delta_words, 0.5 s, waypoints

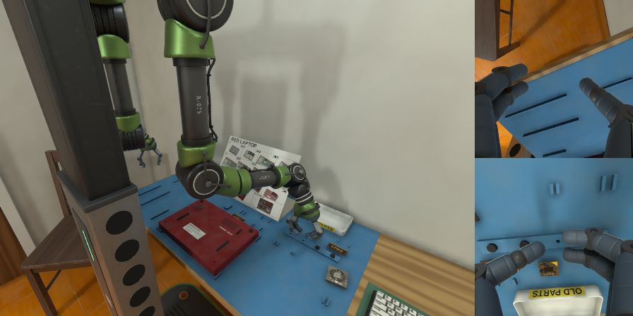R 238 595 626, 0 100 1, -74 0 67, 18, tips 0 -18 130, 12 17 130, -12 16 131. L -490 545 1131, -1 100 0, 95 0 31, 61, tips 0 39 146, 12 -38 147, -12 -38 147. Base. Camera 652, 0 41 91, 100 0 0

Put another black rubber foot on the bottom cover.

R right 57 down 32 near 16 tipnear 3 tipright 3 close 1t500500500i500500500m500500500 L right 0 close 1t500500500i500500500m500500500
